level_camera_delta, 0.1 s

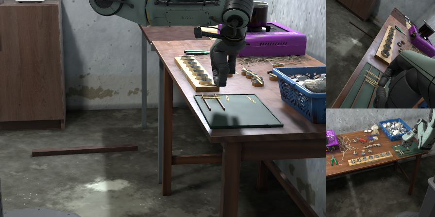R 162 417 1470, 1 100 0, -5 0 100, 0, tips 22 46 129, 25 64 130, 8 53 85, -13 49 76. Camera 480, 0 31 95, 100 -1 0

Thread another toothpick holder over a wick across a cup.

R495499554500500501500t500502499i500500500m500500500r500500500
